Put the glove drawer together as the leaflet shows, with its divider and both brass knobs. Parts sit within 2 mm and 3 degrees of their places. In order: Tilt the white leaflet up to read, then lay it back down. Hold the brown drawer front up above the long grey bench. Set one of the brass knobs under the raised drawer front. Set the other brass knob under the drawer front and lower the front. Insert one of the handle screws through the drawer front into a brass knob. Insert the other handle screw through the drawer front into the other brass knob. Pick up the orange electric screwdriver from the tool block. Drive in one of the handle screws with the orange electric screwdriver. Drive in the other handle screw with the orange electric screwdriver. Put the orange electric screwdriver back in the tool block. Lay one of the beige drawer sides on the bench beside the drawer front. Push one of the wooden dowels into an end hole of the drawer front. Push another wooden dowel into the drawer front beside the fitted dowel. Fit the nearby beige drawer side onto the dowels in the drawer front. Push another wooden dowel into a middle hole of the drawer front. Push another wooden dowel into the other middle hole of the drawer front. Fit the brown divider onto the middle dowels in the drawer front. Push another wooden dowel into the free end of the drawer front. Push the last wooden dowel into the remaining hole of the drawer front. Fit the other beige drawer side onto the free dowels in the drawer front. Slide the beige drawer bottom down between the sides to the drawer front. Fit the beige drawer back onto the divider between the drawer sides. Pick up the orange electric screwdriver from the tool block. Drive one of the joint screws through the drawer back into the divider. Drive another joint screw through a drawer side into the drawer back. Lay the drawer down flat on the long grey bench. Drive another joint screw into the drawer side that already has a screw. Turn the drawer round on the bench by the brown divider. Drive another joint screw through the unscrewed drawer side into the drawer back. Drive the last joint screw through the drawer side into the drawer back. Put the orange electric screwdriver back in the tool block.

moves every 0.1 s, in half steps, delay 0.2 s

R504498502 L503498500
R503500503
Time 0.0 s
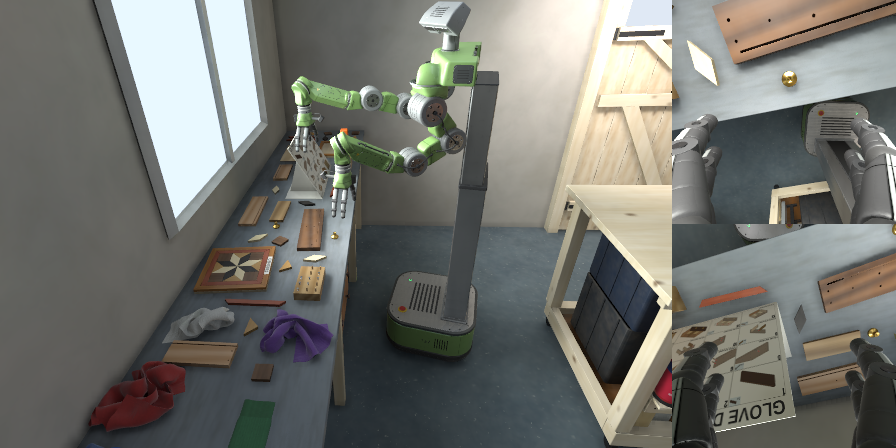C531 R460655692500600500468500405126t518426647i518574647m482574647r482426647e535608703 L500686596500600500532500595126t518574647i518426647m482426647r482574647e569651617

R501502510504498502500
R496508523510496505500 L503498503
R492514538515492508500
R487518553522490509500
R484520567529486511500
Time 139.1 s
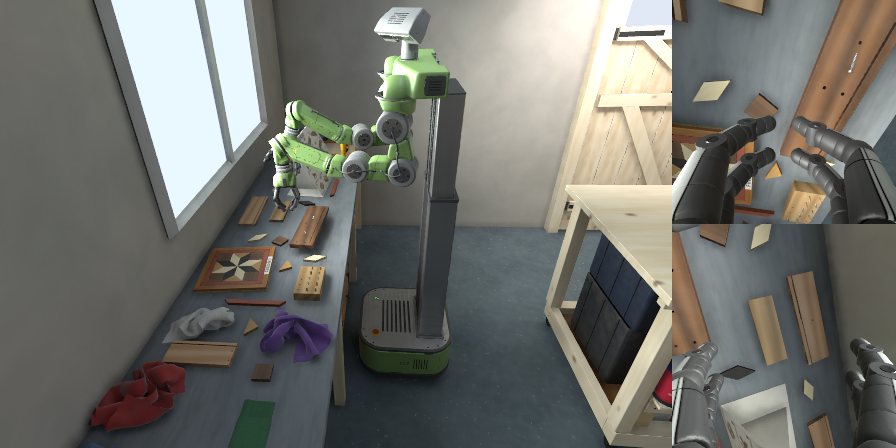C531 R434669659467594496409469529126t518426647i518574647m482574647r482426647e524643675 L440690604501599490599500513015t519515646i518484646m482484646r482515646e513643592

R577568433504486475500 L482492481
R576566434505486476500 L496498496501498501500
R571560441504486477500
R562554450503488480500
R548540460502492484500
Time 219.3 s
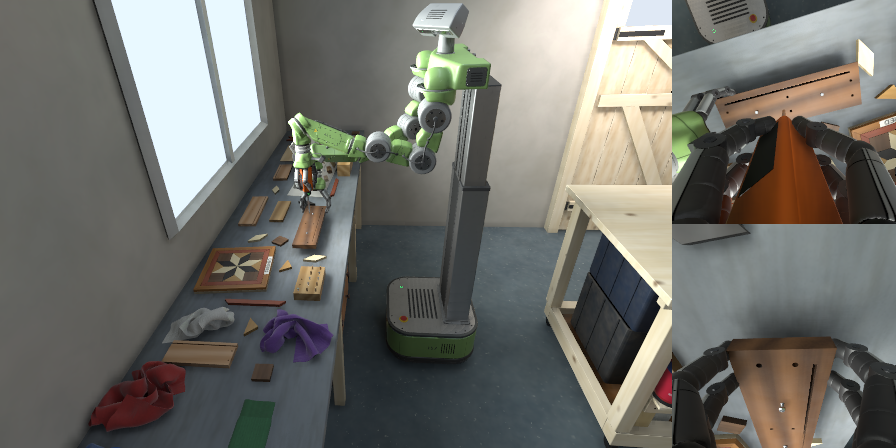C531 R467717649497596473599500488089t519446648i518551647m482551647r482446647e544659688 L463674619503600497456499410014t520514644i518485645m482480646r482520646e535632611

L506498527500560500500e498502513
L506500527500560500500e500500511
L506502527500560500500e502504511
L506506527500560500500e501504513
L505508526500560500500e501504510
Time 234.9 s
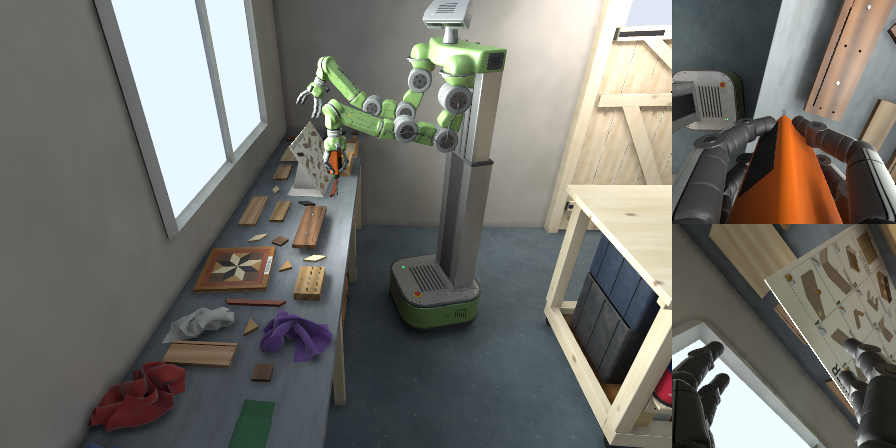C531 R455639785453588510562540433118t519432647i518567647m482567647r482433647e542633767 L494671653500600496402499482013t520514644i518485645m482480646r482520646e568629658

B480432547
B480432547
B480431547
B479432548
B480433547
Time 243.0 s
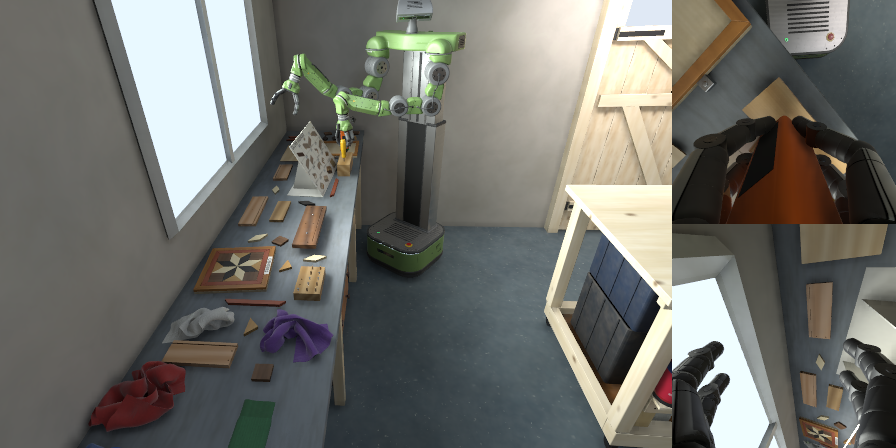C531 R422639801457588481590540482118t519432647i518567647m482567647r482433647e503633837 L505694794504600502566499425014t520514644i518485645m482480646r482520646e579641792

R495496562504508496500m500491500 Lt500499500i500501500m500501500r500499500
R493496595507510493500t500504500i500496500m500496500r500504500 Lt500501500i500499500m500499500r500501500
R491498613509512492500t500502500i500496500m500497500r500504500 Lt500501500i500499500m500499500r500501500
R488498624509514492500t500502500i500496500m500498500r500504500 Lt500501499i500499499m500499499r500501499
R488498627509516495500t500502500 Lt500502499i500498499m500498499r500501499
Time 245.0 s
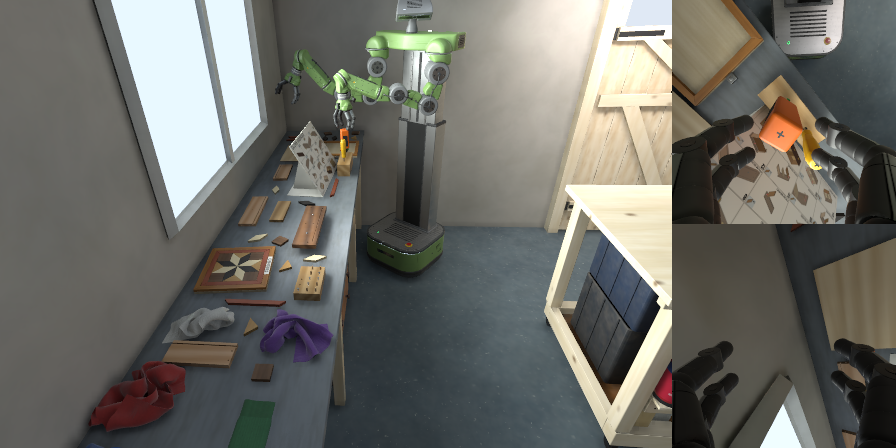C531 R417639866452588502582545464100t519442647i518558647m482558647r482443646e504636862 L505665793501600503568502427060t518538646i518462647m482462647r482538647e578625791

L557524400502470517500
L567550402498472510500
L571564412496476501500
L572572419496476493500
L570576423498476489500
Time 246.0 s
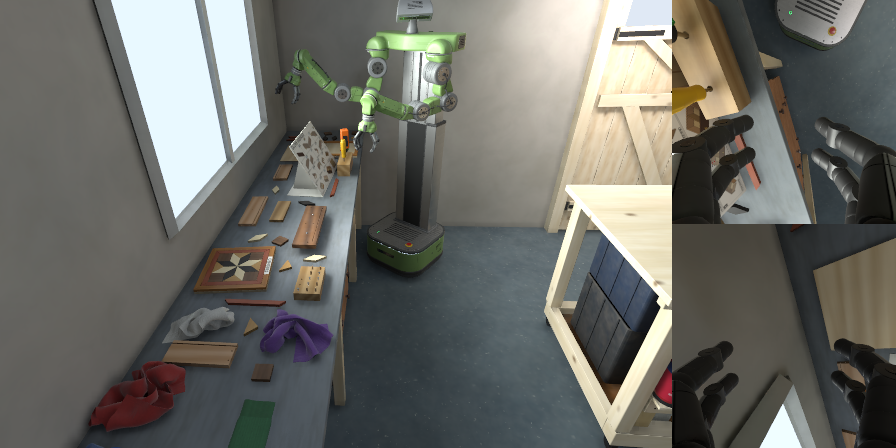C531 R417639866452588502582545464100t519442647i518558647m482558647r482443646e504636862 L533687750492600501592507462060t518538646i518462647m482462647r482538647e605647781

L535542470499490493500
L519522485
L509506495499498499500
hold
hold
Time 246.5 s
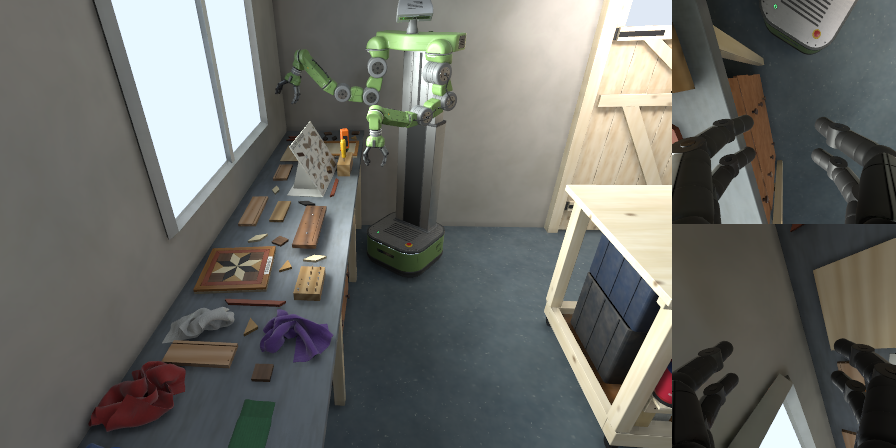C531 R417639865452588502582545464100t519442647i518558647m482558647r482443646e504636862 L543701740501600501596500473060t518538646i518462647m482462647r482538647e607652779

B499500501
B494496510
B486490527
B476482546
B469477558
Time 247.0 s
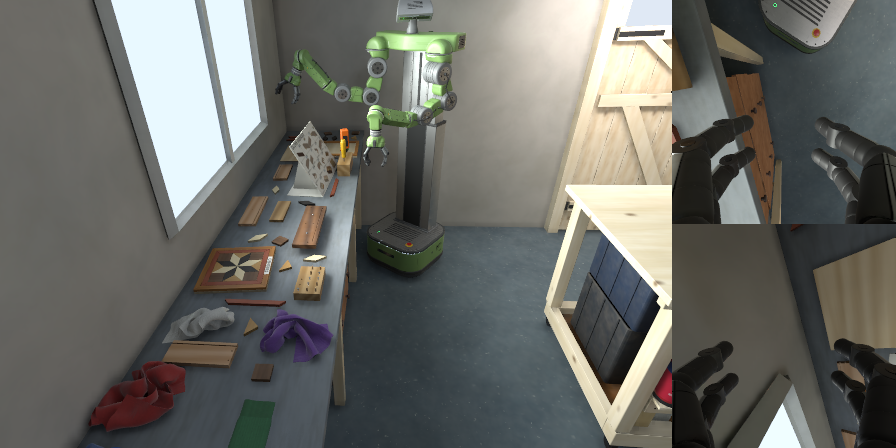C531 R417639864452588501582545465100t519442647i518558647m482558647r482443646e505636862 L544701740501600500596499474060t518538646i518462647m482462647r482538647e608652780

B466475563
B467476561
L499500499 B472480552
B481486537
B492494518
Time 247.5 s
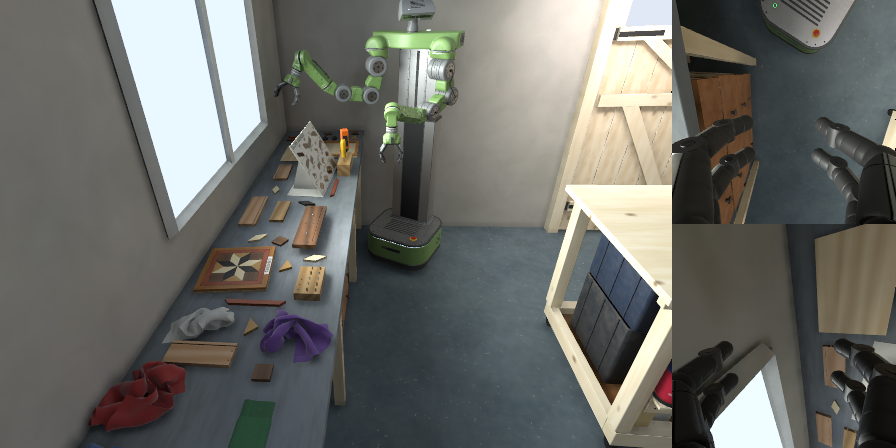C531 R418639847453588492587545481100t519442647i518558647m482558647r482443646e504636861 L567700749501600500600499493060t518538646i518462647m482462647r482538647e622652801

hold
hold
hold
hold
hold
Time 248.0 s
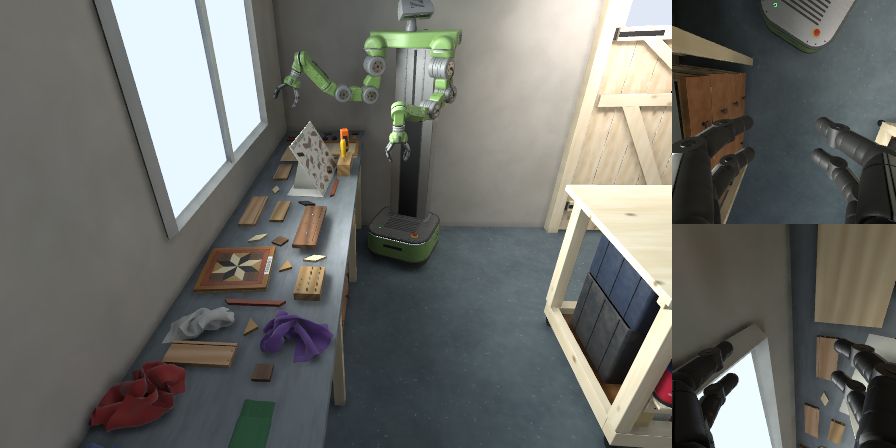C531 R419639839454588489588545488100t519442647i518558647m482558647r482443646e503636859 L574701752501600500600499500060t518538646i518462647m482462647r482538647e625652808

hold
hold
hold
hold
hold
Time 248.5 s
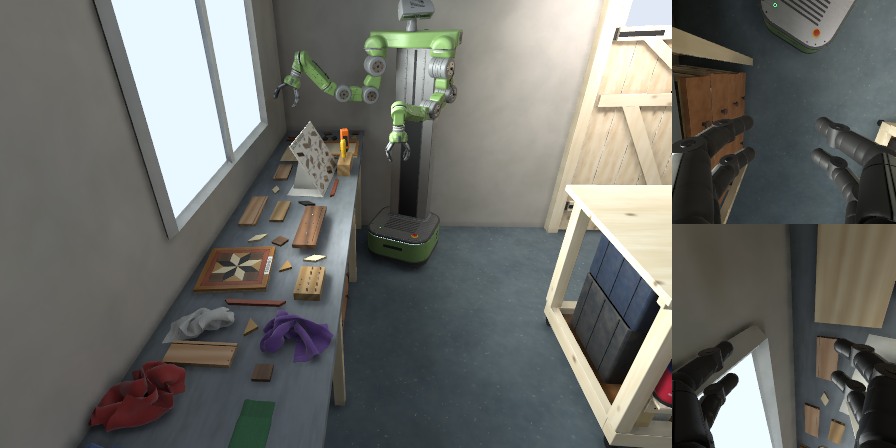C531 R419639840454588489588545487100t519442647i518558647m482558647r482443646e503636860 L574700753501600500600499500060t518538646i518462647m482462647r482538647e625652808

R503500503 L503500503
R504506504e500510500 L503508503e499510499
R503518503e499520499 L503520503e499522499
R503530500e499532499 L503532500e499532499
R503540500e500540500 L501540499e499540499
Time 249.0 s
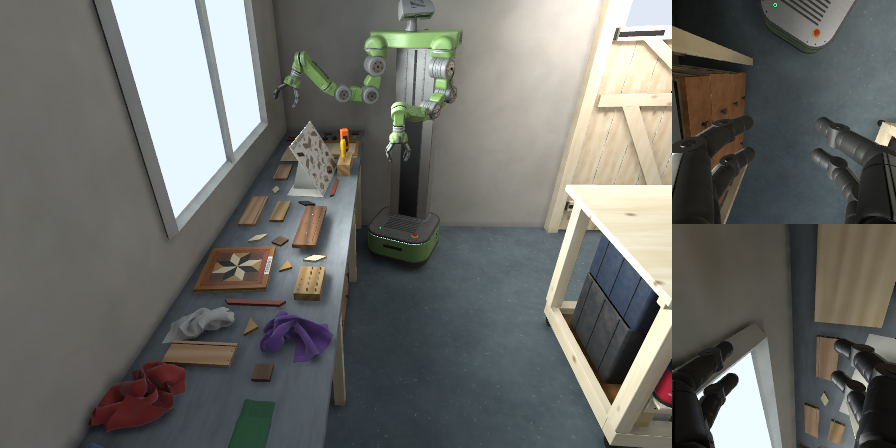C531 R419640839454588489588545487100t519442647i518558647m482558647r482443646e503637860 L574701752501600500600499500060t518538646i518462647m482462647r482538647e625653808

R503550500e501550499 L503550500e499546499
R503552500e500552500 L503552500e500550500
R504548502e500550500 L504550502e500548500
R504542502e500546500 L501544501e499546499
R504542502e499546499 L501544501e499546499
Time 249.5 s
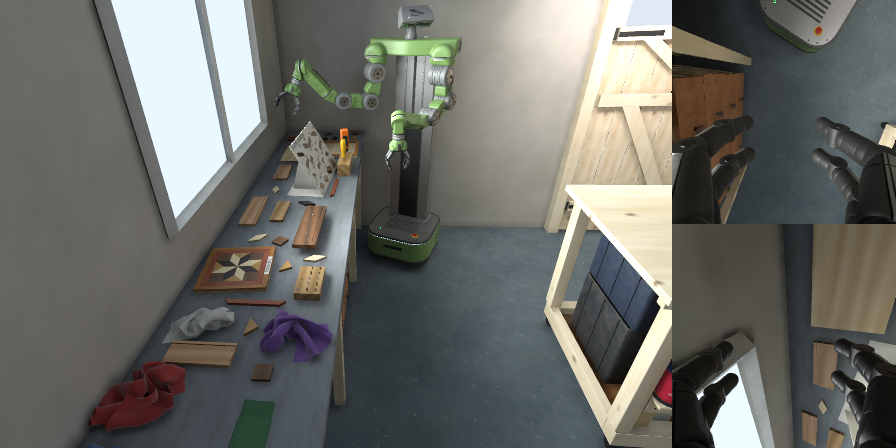C531 R419652839454588489588545488100t519442647i518558647m482558647r482443646e504648860 L574713752501600500600499500060t518538646i518462647m482462647r482538647e625664808

R503544500e499546499 L503544500e499548499
R503544500e499546499 L503546500e499546499
R503542500e499544499 L503544500e499544499
R503542500e499544499 L501544501e499544499
R503542503e500544500 L501542501e499544499
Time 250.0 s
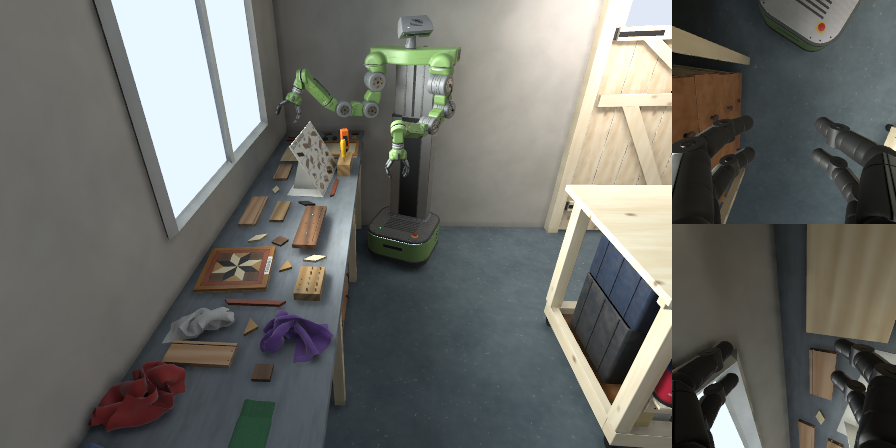C531 R419664839454588489588545487100t519442647i518558647m482558647r482443646e504660860 L574725752501600500600499500060t518538646i518462647m482462647r482538647e625676808

R503540503e500544500 L503542500e499544499
R503540500e499544499 L503542500e499544499
R503542500e499544499 L503544500e500546500
R503540500e499544499 L501542501e499544499
R504540502e500544500 L501542501e499544499
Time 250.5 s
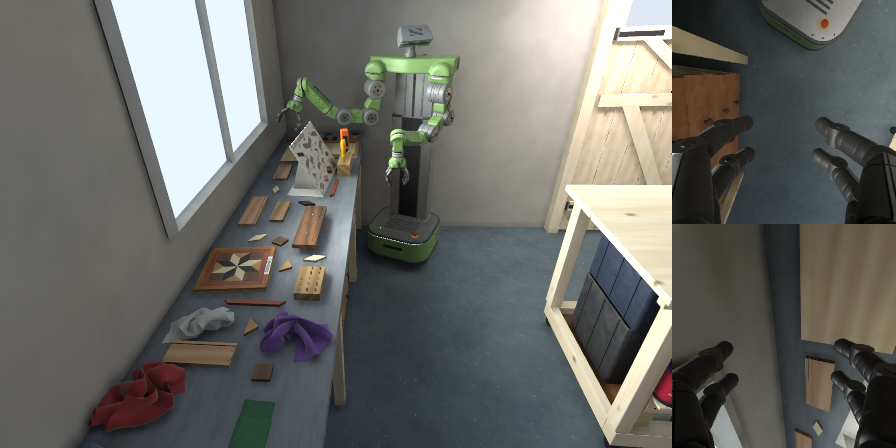C531 R419675839454588489588545487100t519442647i518558647m482558647r482443646e504672860 L574737752501600500600499500060t518538646i518462647m482462647r482538647e625688808

R503540500e499542499 L501540501e499542499
R501536501e499538499 L503536500e499540499
R501524501e496530498 L503526500e499534496
R504512502e497518500 L503514500e499520499
R504502502
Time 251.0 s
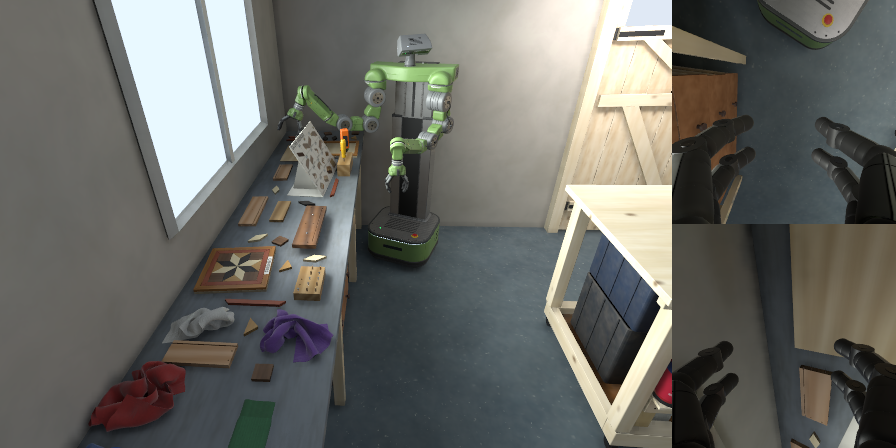C531 R419686839454588489588545487100t519442647i518558647m482558647r482443646e504683859 L574748752501600500600499500060t518538646i518462647m482462647r482538647e625699808

hold
hold
hold
R497502491503498489500
R493504484508498476500
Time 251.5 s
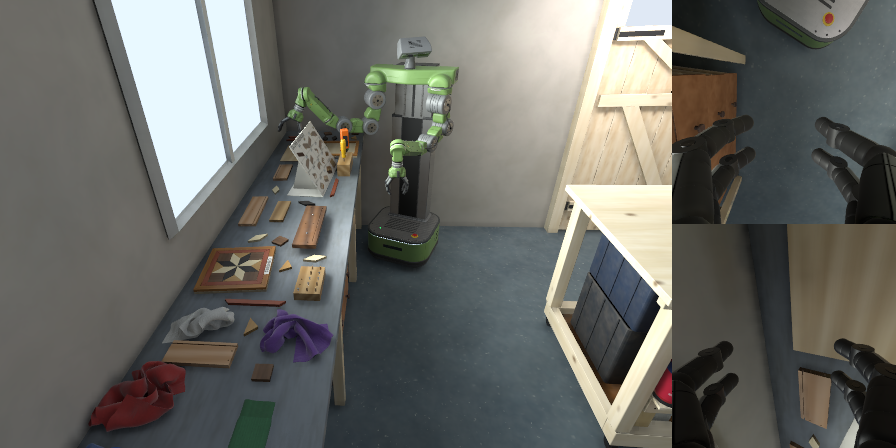C531 R419688839454588489588545487100t519442647i518558647m482558647r482443646e503685859 L574749752501600500600499500060t518538646i518462647m482462647r482538647e625701808

R488506476512496466500
R485510473513496461500
R490514471511496456500
R495522477507496455500
R504536504497496467500
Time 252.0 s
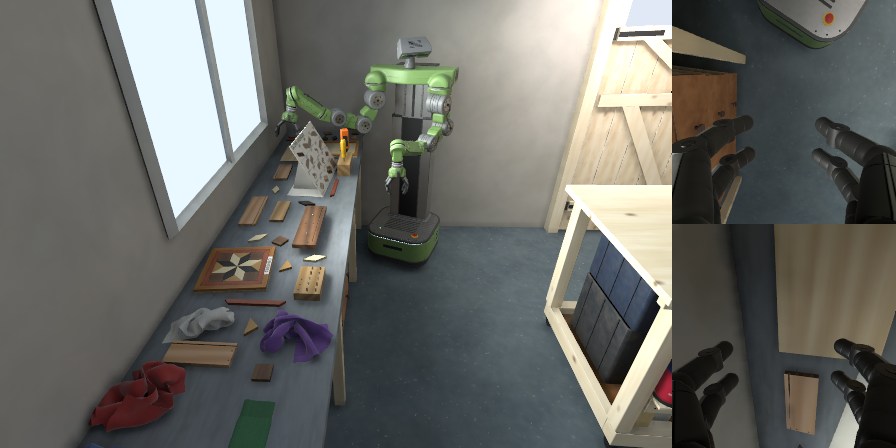C531 R416691834479598496598521493100t519442647i518558647m482558647r482443646e495671855 L574750752501600500600499500060t518538646i518462647m482462647r482538647e625701808

R510546529488500481500
R513548534485502492500
R512536524487502501500
R511520512
hold
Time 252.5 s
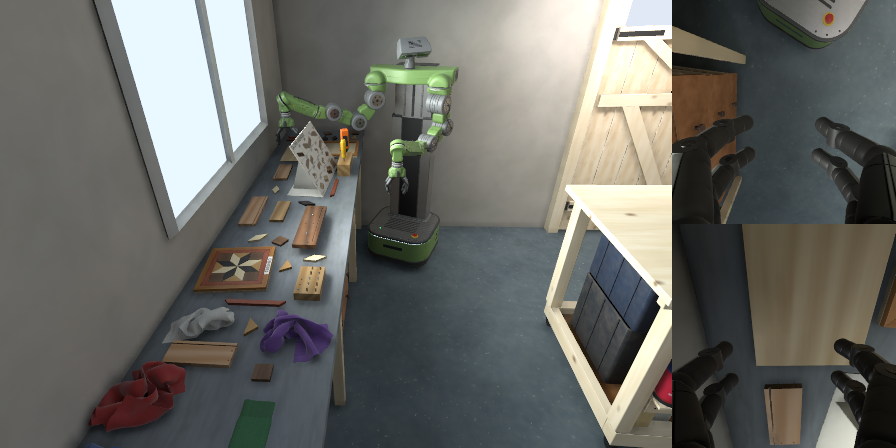C531 R418701837500599490600499494100t519442647i518558647m482558647r482443646e489663857 L574749752501600500600499500060t518538646i518462647m482462647r482538647e625701808

R503500500
hold
R503500497
R499504473
R497512448
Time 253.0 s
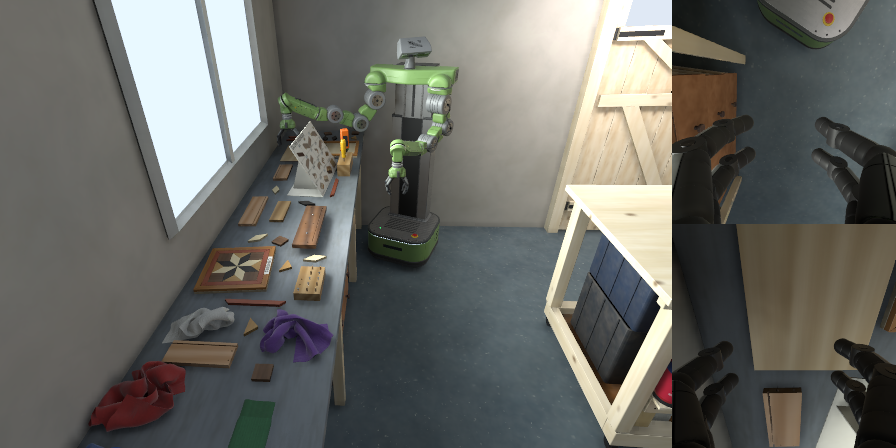C531 R418703837499599489600500494100t519442647i518558647m482558647r482443646e490667859 L574750752501600500600499500060t518538646i518462647m482462647r482538647e625701808

R495516431
R494516426
R494516426
R495516428
R497516429
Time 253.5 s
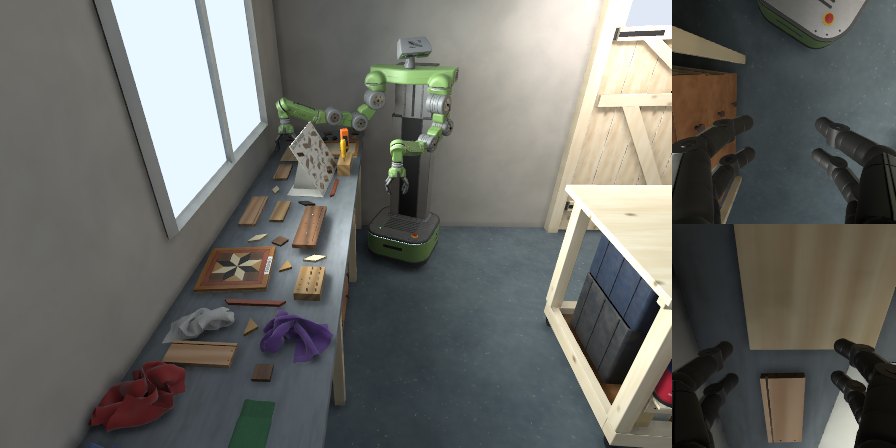C531 R417707822500599489600500494100t519442647i518558647m482558647r482443646e488667852 L574750752501600500600499500060t518538646i518462647m482462647r482538647e625701808

R495518431
R498520439
R497524450
R499528458
R498530466
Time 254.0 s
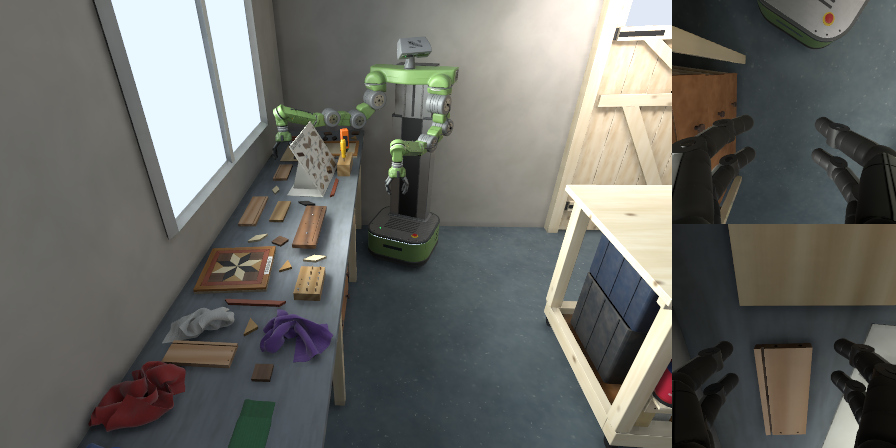C531 R415713805500599489600500494100t519442647i518558647m482558647r482443646e485667842 L574750752501600500600499500060t518538646i518462647m482462647r482538647e625701808

R501530477
R502528487
R503526494
R501524499
R503516503
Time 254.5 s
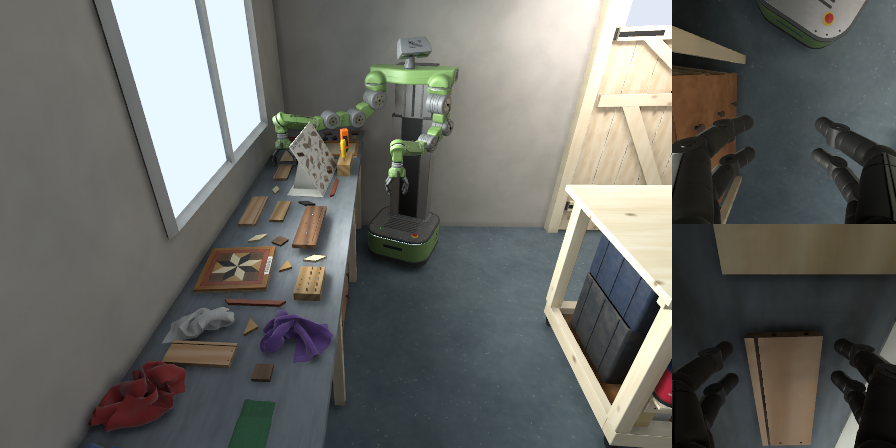C531 R414721798499599489600500494100t519442647i518558647m482558647r482443646e484669838 L574750752501600500600499500060t518538646i518462647m482462647r482538647e625701808

hold
R504500502
hold
Rt500505500i500497500m500498500r500503500
Rt500511500i500491500m500492500r500509500
Rt500513500i500487500m500489500r500513500
Rt500509500i500487500m500489500r500513500
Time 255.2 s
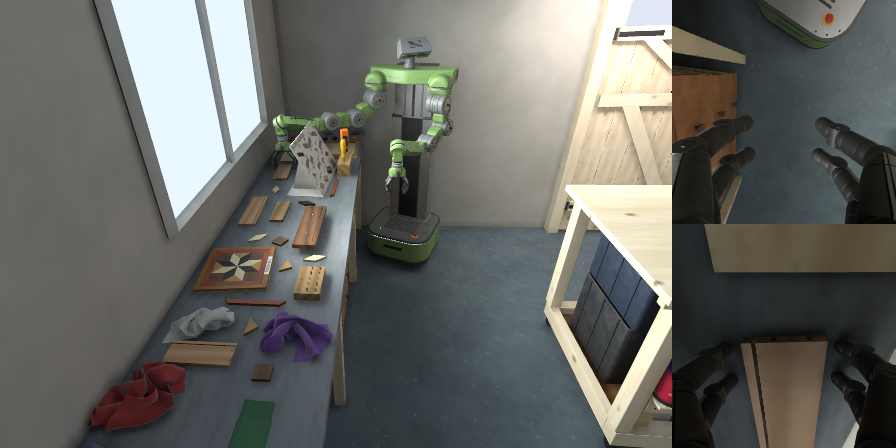C531 R414724798499599489600500494099t519443647i518558646m482558647r482443646e484671838 L574750752501600500600499500060t518538646i518462647m482462647r482538647e625701808

Rt500505500i500487501m500488500r500505500
Rt500503500i500499501m500501500r500501500
Rt500508500i500476498m500478498r500524497
Rt500526496i500454488m500455488r500547487
R503500500t500539490i500437475m500438475r500561474
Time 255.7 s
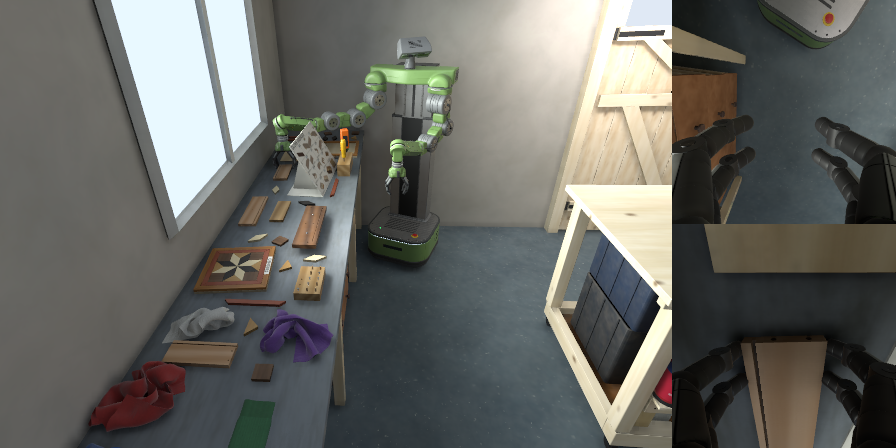C531 R414723798499599489600500494078t519454647i518547646m482547647r482454646e484671838 L574750752501600500600499500060t518538646i518462647m482462647r482538647e625701808

R503492500i500440476m500441476
R501480501r500561474
R503470506i500442477
R505464511t500540489m500443477r500555477
R505464514t500531492i500448479m500450481r500556476
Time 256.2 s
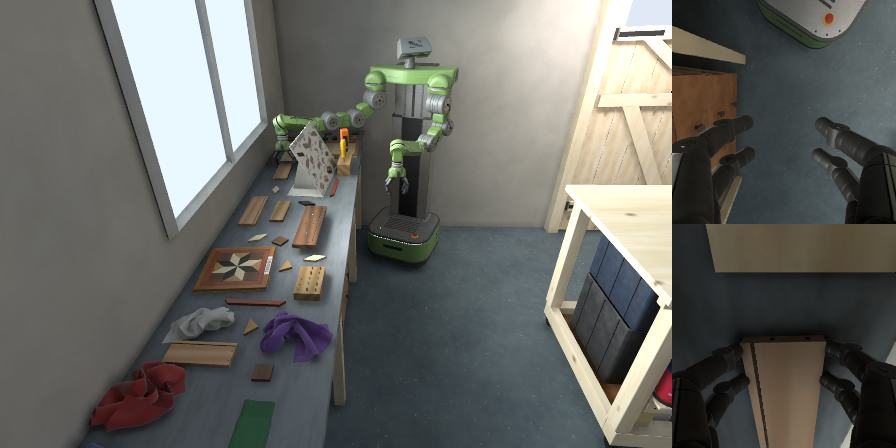C531 R414722798499599488600500494073t519455647i518543646m482543646r482460646e484670838 L574750752501600500600499500060t518538646i518462647m482462647r482538647e625701808

R504460516t500524495i500457486m500458487r500549483
R504472513t500516498i500466491m500468493r500539489
Rt500512499i500472494m500474495r500534492
Rt500510499i500476495m500477496r500531493
R503496500i500477496m500478497r500530494
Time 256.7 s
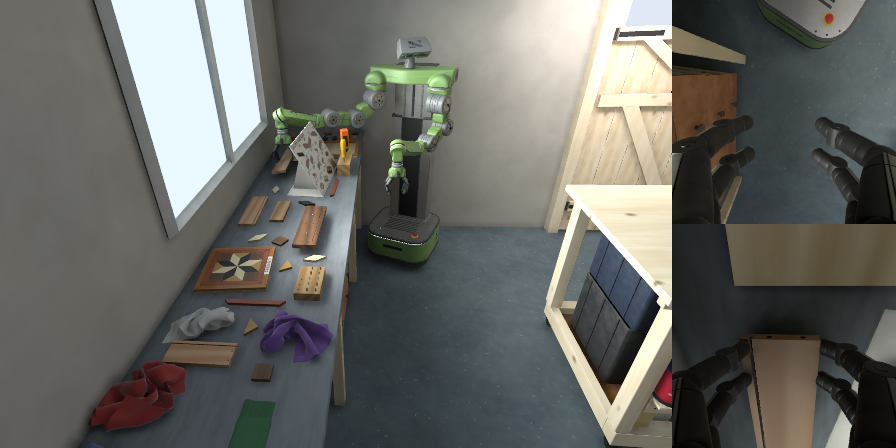C531 R414714801499599489600500494064t519459646i518540646m482539646r482457647e484667840 L574750752501600500600499500060t518538646i518462647m482462647r482538647e625701808

R503498503t500512499i500474495m500476496r500533492
R505504514503500503500t500513499m500475496r500534492
R509512527507500507500i500473494m500474495r500535491
R509516533507500510500
R509518530505500509500
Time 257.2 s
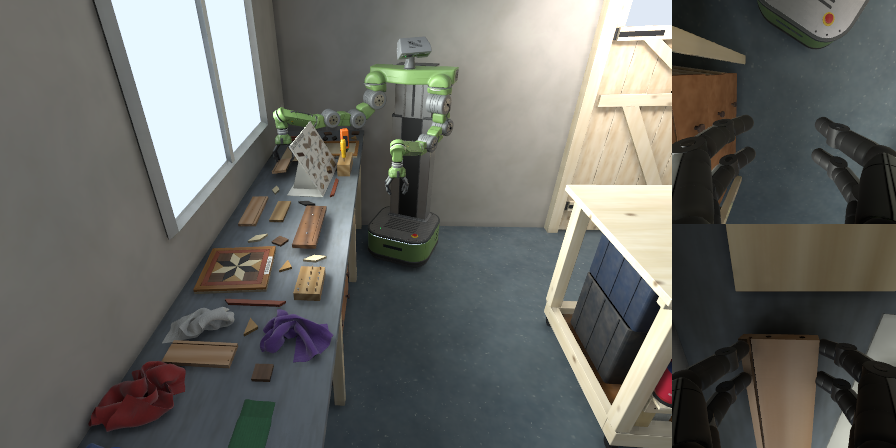C531 R415715803498600491600502494065t519459646i518539647m482539646r482456647e485667840 L574750752501600500600499500060t518538646i518462647m482462647r482538647e625701808

R506516521504500504500
R504514510
R503512503501500501500
R504512502
hold
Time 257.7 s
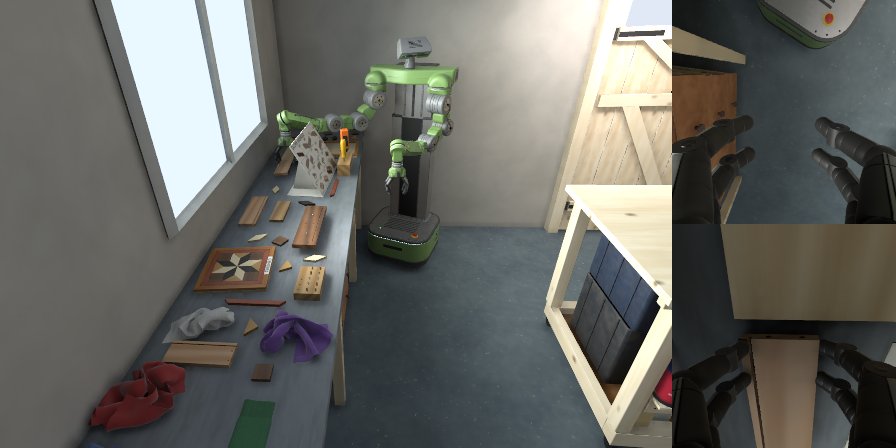C531 R415720808493600495600507494065t519459646i518539646m482539646r482456647e488675842 L574750752501600500600499500060t518538646i518462647m482462647r482538647e625701808

R503500500
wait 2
Rt500510499i500479496m500481497r500527495
Rt500503500i500493500m500493500r500509500
Rt500499500i500501500m500501500r500499500
Rt500499500r500499500
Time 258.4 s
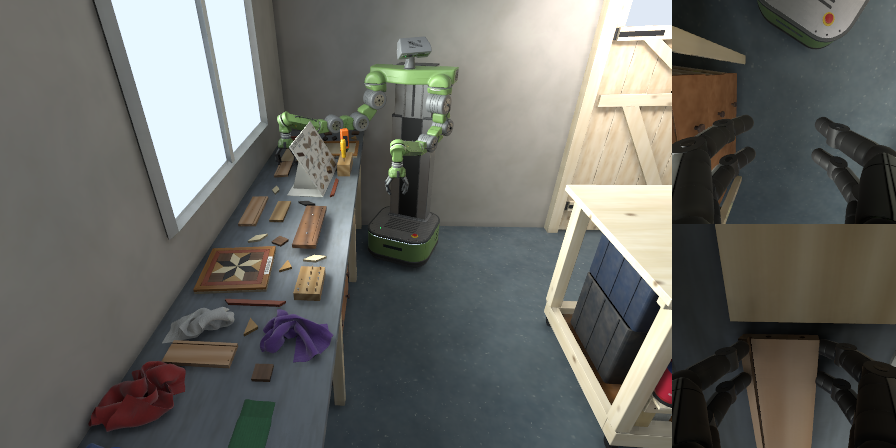C531 R416722808493600495600507494065t519459646i518539647m482539646r482456647e489677842 L574750752501600500600499500060t518538646i518462647m482462647r482538647e625701808

Rt500498500i500502500m500502500r500497500
Rt500497500i500504500m500503500r500496500
Rt500493500i500508500m500508500r500493500
Rt500487500i500513500m500513500r500489499
Rt500484500i500516500m500516500r500485499
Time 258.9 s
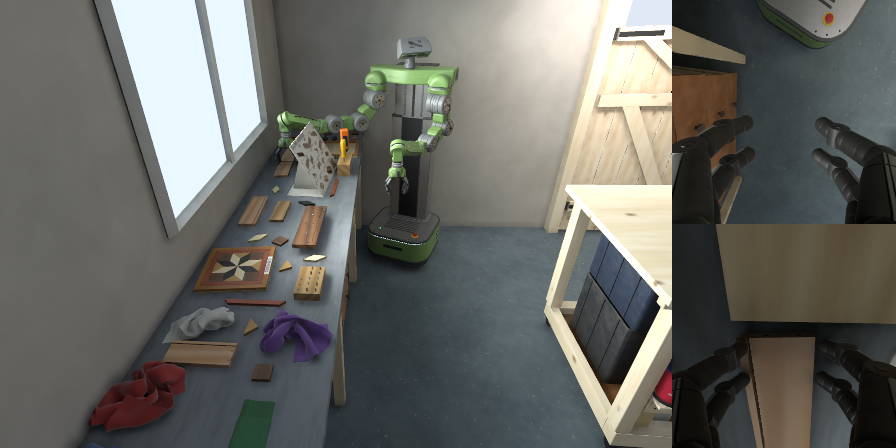C531 R416721808492600495600507494068t519457646i518541647m482541646r482454647e489677842 L574750752501600500600499500060t518538646i518462647m482462647r482538647e625701808

Rt500486499r500490499
Rt500495500r500496500
Rt500501500r500501500
hold
hold
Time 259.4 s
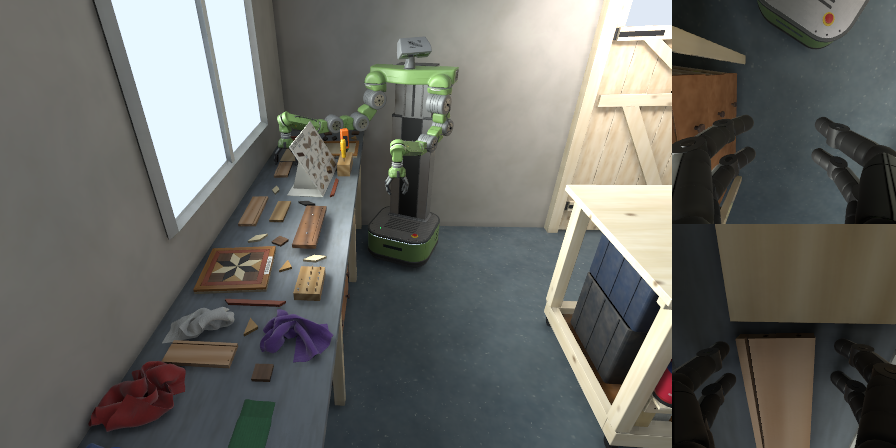C531 R416722808493600495600507494104t519438646i518559647m482558646r482440647e489677842 L574750752501600500600499500060t518538646i518462647m482462647r482538647e625701808

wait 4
R503498500
R500498494502500496500
R496498487503500494500
R493498484503500492500
R495500486503500492500
R498502489503500494500
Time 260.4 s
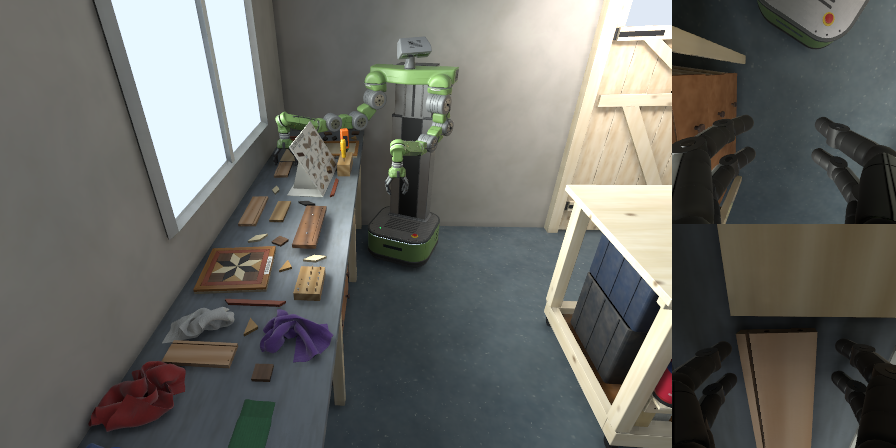C531 R415722806496600496600504494102t519441646i518559647m482558646r482441647e487674841 L574750752501600500600499500060t518538646i518462647m482462647r482538647e625701808

R500506494
R501504499500500500500
hold
hold
hold
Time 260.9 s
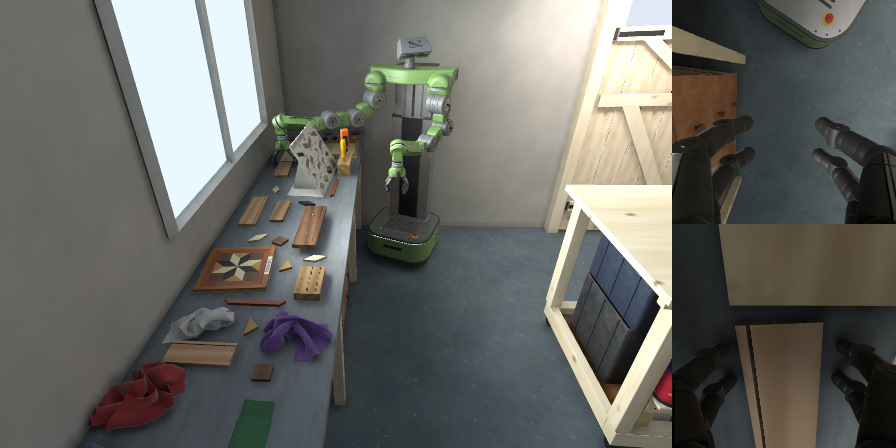C531 R414723804500600498600500494102t519441646i518559647m482558646r482441647e484669838 L574750752501600500600499500060t518538646i518462647m482462647r482538647e625701808

R500502500500498500500
R500504500503496500500
R500502500
hold
hold
hold
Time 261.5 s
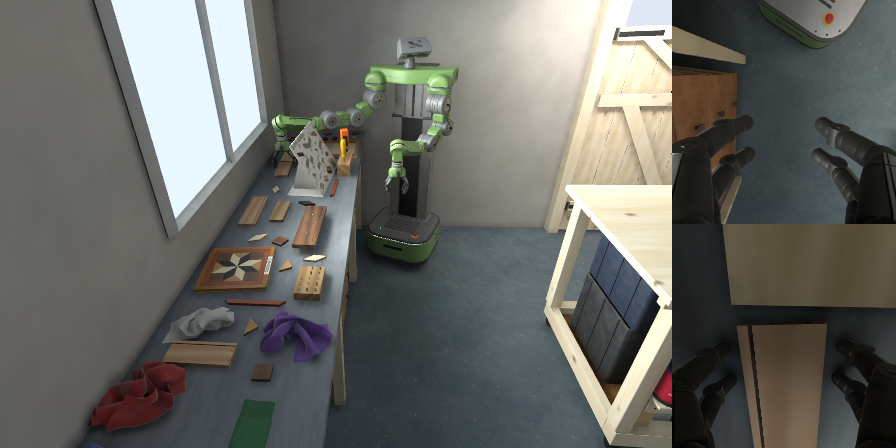C531 R413724804500600499600500496102t519441646i518559647m482558646r482441647e483668838 L574750752501600500600499500060t518538646i518462647m482462647r482538647e625701808

Rt500507500i500495500m500493500r500505500
Rt500512500i500489500m500488500r500511500
Rt500511500i500488500m500487500r500512500
Rt500507500i500488500m500488500r500512500
Rt500504500i500490500m500494500r500505500
Rt500492500i500495500m500500501r500499500
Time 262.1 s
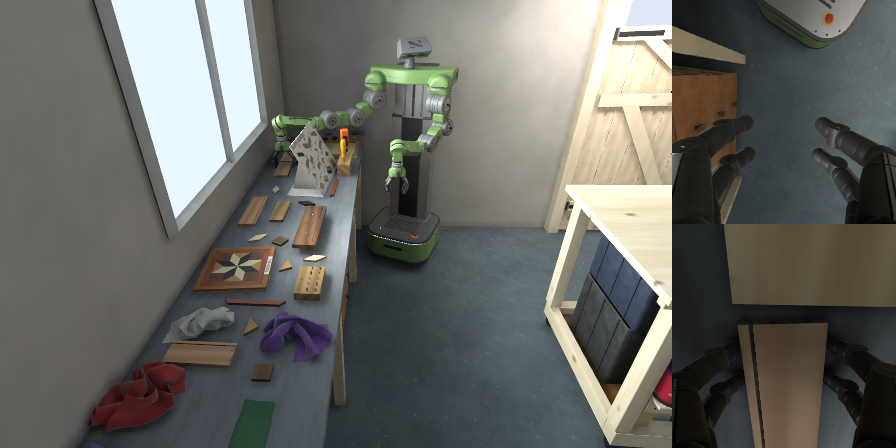C531 R413724804500600499600500496081t519452646i518549647m482547646r482452647e483668838 L574750752501600500600499500060t518538646i518462647m482462647r482538647e625701808

Rt500501501i500489500m500488500r500512500
Rt500521498i500465493m500463493r500537493
Rt500540492i500445480m500444479r500558480
Rt500542489i500441475m500440473r500563474
R503494500i500442475
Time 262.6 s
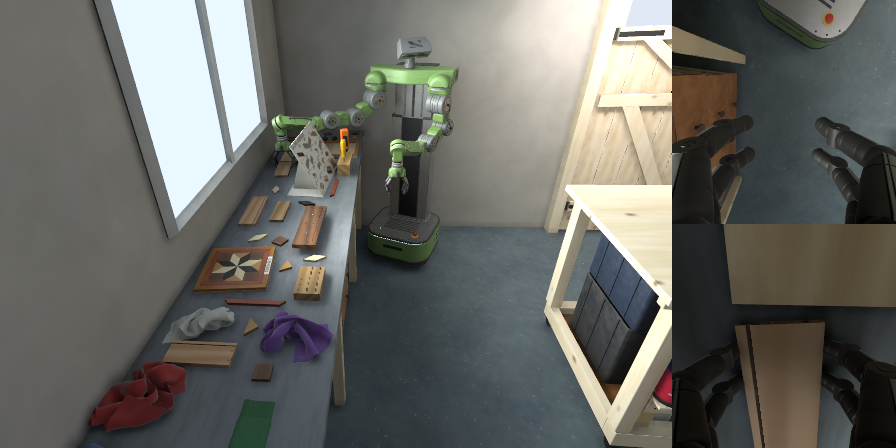C531 R413724804500600499600500496073t519453647i518542646m482543647r482453647e483668838 L574750752501600500600499500060t518538646i518462647m482462647r482538647e625701808

R504484502
R504472504
R504462510
R504454513
R504450516
R504460513
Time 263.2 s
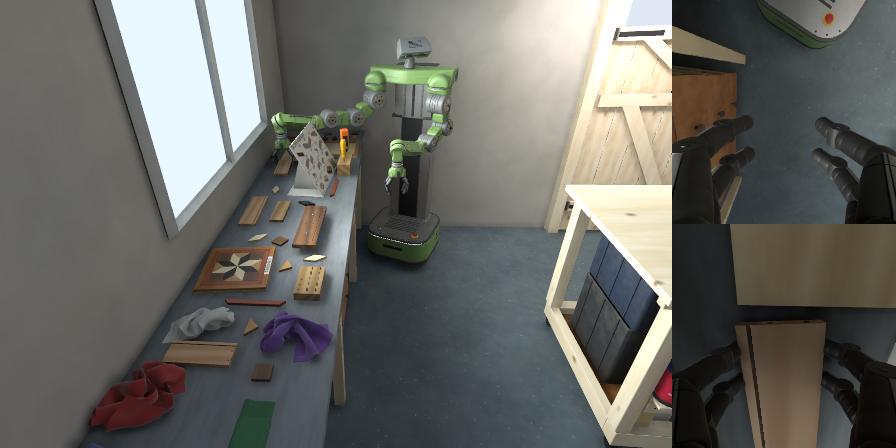C531 R413720805500600499600500496073t519454647i518542646m482543646r482454646e483666838 L574750752501600500600499500060t518538646i518462647m482462647r482538647e625701808

hold
hold
R503496500
hold
R504496502
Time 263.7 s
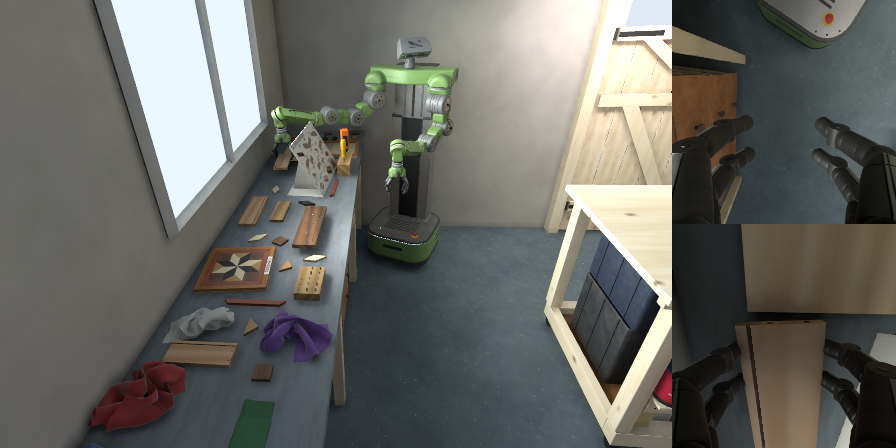C531 R413713807500600500600500496073t519454647i518542646m482543646r482454646e483663839 L574750752501600500600499500060t518538646i518462647m482462647r482538647e625701808

R504496507
R508490531
R509484560
R512480580
R513478590
R514476591499500499500
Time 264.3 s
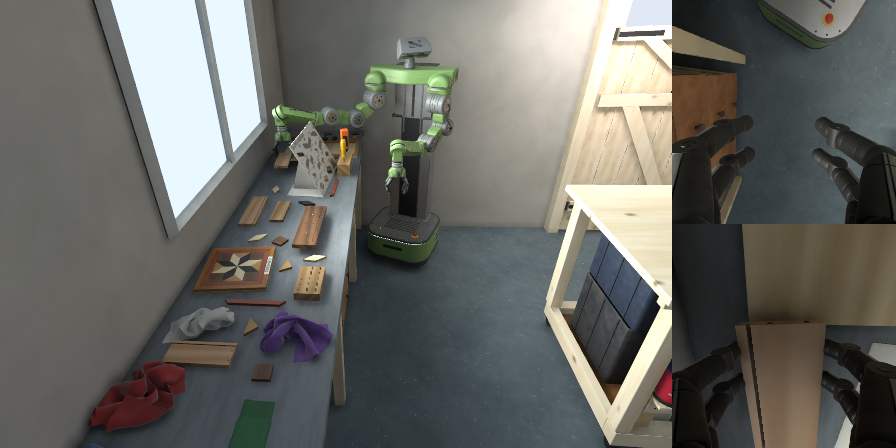C531 R414712813500600499600500496073t519454647i518542646m482543646r482454646e484664843 L574750752501600500600499500060t518538646i518462647m482462647r482538647e625701808

R514474591
R513466595
R512458601
R514454602
R514456599
